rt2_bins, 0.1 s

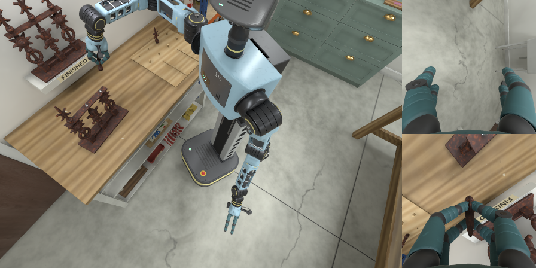R 477 -437 1132, 23 -20 -95, 97 -7 25, 0, tips 18 -6 130, 19 10 130, -19 9 130, -19 -7 130. L 196 516 618, 41 59 -70, 69 30 66, 112, tips 19 66 131, 19 -66 131, -19 -66 131, -19 66 131. Base. Camera 431 394 1827, -26 -34 -90, -88 48 7

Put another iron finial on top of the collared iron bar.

0 141 144 133 128 132 139 255 128 128 128 128 128 128 128 128 128 128 128 128 128 128 128 128 128 128 0 128 128 128 128 128 128 128 128 128 128 128 128 128 128 128
